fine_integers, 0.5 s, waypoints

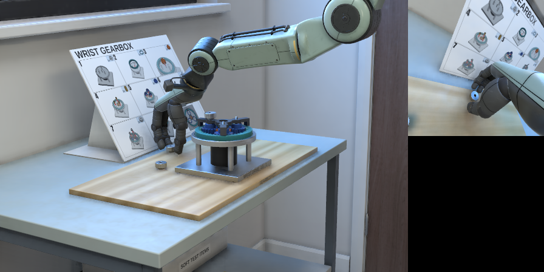R 670 83 31, 2 -1 -100, 97 -26 2, 37, tips 19 28 148, 30 84 150, 8 85 150, -13 48 80. Camera -422 1288 451, 62 -75 -24, -78 -63 -2
67031,8314,3143,24816,18995,151,3744,1890,2785,14841,3047,8424,14972,849,8454,14998,-1328,4832,7969

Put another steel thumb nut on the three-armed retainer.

67041,8309,3190,24865,18937,210,2665,1969,3379,14841,3046,7879,14973,848,7761,15000,-1332,4878,7967
